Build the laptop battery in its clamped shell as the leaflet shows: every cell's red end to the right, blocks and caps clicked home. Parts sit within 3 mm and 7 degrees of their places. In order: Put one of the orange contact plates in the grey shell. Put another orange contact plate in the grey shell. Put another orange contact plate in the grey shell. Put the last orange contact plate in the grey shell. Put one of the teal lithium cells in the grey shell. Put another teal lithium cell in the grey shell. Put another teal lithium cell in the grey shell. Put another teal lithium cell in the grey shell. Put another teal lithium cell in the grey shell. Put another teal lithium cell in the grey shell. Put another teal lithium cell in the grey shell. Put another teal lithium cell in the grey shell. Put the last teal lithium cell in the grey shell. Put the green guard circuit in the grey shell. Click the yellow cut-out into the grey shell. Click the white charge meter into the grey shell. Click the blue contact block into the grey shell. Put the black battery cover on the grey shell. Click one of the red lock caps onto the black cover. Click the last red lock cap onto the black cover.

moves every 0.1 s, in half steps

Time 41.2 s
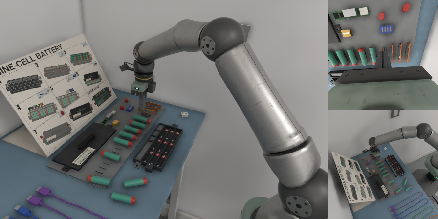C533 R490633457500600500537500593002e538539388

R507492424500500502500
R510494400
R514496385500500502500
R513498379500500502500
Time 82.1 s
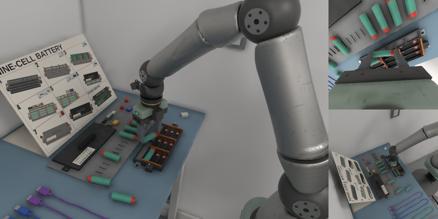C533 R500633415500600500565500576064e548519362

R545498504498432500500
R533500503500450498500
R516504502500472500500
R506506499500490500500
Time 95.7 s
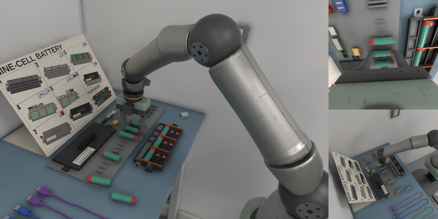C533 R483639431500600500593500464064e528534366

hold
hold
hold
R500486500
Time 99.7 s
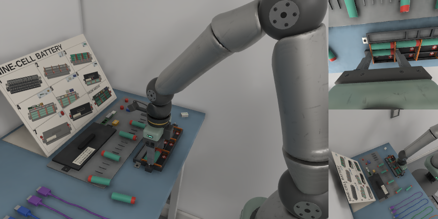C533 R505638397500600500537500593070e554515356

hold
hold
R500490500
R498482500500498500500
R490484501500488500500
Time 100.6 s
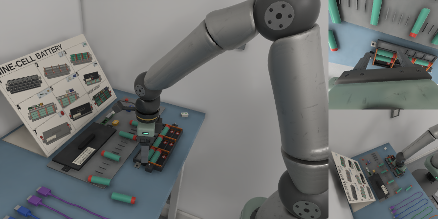C533 R495634396500600500494500600081e552516357

R435494497500416500500
R433494497500414500500
R433496497500414500500
R435496499500416502500e468520519
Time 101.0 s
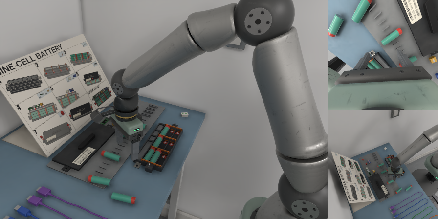C533 R480633396501600500434500575081e546520362

R437496499500420502500
R447496497500434500500
R464498499500452500500
R482502499500474502500
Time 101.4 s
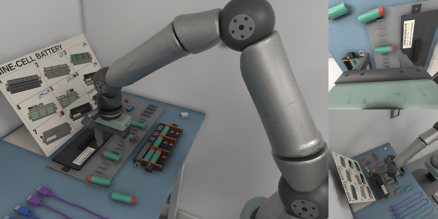C533 R470632395500600500408500539081e540524366

R492506499500492502500
hold
R500502500500500500500
hold
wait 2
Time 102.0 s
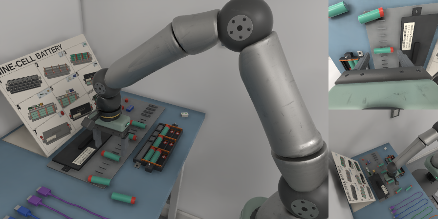C533 R470633395500600500407500538081e540525366

R500508500
R498516500
R498520500
R500520500
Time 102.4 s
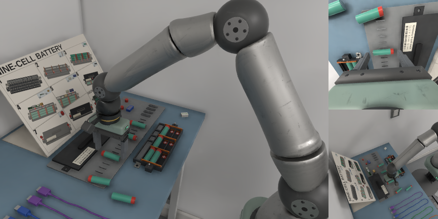C533 R470637395500600500407500538081e538526367

R500516500
R500510500
R500504500
hold
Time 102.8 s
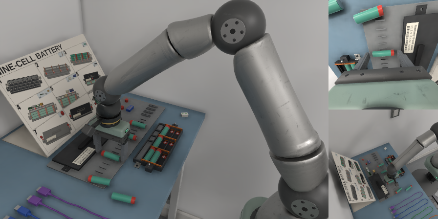C533 R469639395500600500407500538081e537527367

R500500500500500500474
hold
hold
hold
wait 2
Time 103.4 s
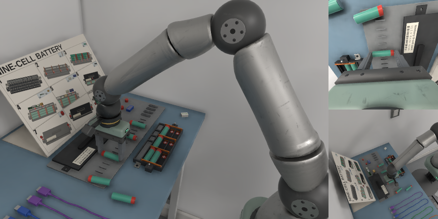C533 R469639395500600500407500538064e537527367

R500488500
R502476502
R509476505500508500500
R518484510500522500500
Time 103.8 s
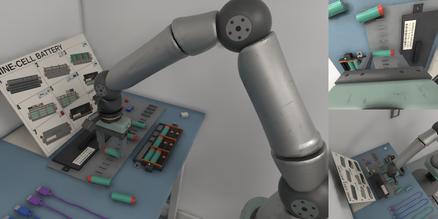C533 R471634396500600500409500542064e539525367

R541492516500544500500
R562496524500566500500
R575496532500580500500
R579498533500586500500
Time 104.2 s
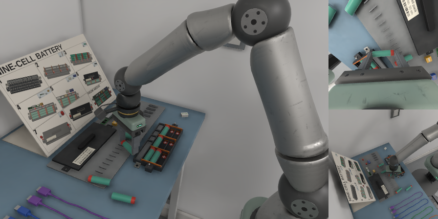C533 R485634402500600500443500582064e545521364

R581498533500588500500
R581496533498586498500
R579496533500586498500
R577496532500582500500
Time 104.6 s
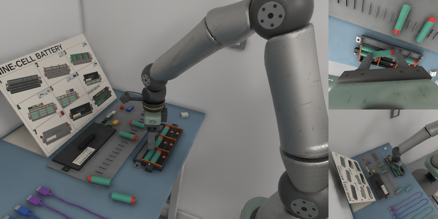C533 R502633409500600500506500600064e553517361

R564498525500568500500
R547498520500550500500
R524504511500528498500
R509506505
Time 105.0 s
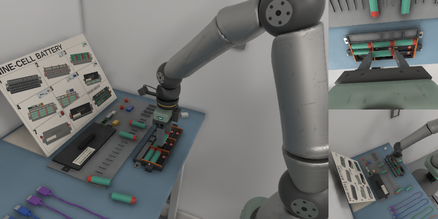C533 R511633413500600500537500593064e556516361

hold
R502502500500500500500
R500500500
hold
hold
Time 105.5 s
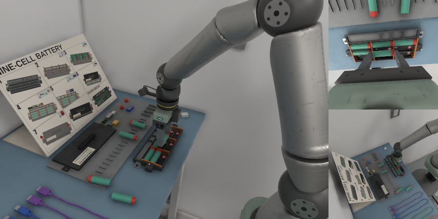C533 R511634413500600500537500593064e556516361

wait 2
R500502500
R500506500
R500510500
R500512500
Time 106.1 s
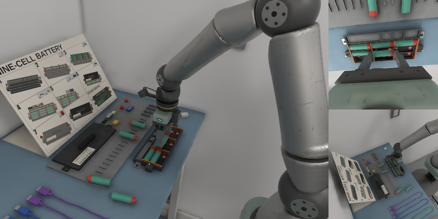C533 R511635413500600500537500593064e555516361

R500512500
R500510500
R500510500
R500508500
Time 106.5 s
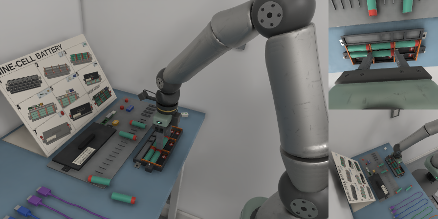C533 R511638413500600500537500593064e554517362

hold
hold
R500500500500500500510
R500500500500500500506
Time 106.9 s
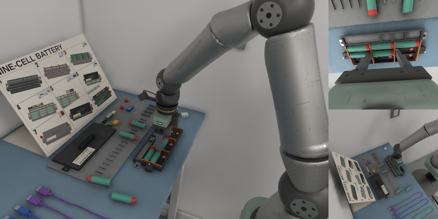C533 R511638413500600500537500593074e553517363

hold
hold
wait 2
R500490500
R500482500500498500500
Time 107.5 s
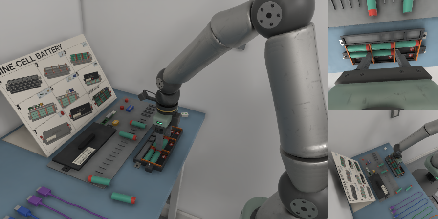C533 R511637413500600500537500593070e554517362

R495484507500488502500
R486492516500474500511
R474496530500452500500
R463494542500430500500
